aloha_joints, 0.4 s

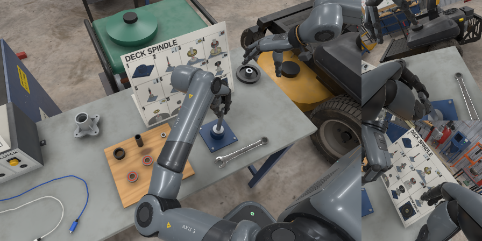R joints 36 93 -26 123 -96 60 -155, 482 -199 247, 1 0 -100, 94 35 1, 96, tips 17 -13 122, 29 106 123, 6 107 125, -18 107 121. L joints 44 35 -38 111 84 -85 -8, 463 -17 159, -30 -1 -95, -16 99 4, 1, tips 17 -33 123, 24 -56 125, 6 -45 64, -14 -43 56. Torso joints 728. Base. Camera 183 351 822, 43 -30 -85, -59 -81 -1
[0.767, 0.603, -0.655, 1.930, 1.473, -1.475, -0.142, 0.01, 0.017, -0.033, 0.123, 0.024, -0.056, 0.125, 0.006, -0.045, 0.064, -0.014, -0.043, 0.056, 0.636, 1.618, -0.455, 2.143, -1.677, 1.044, -2.697, 1.00, 0.017, -0.013, 0.122, 0.029, 0.106, 0.123, 0.006, 0.107, 0.125, -0.018, 0.107, 0.121, 0.728, 0.000, 0.000, 0.000]

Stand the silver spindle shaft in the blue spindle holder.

[0.766, 0.603, -0.656, 1.931, 1.472, -1.474, -0.142, 0.05, 0.017, -0.031, 0.124, 0.024, -0.059, 0.125, 0.006, -0.045, 0.063, -0.013, -0.043, 0.056, 0.636, 1.617, -0.456, 2.142, -1.678, 1.044, -2.697, 1.00, 0.017, -0.013, 0.122, 0.029, 0.106, 0.124, 0.006, 0.107, 0.125, -0.018, 0.107, 0.121, 0.728, 0.000, 0.000, 0.000]
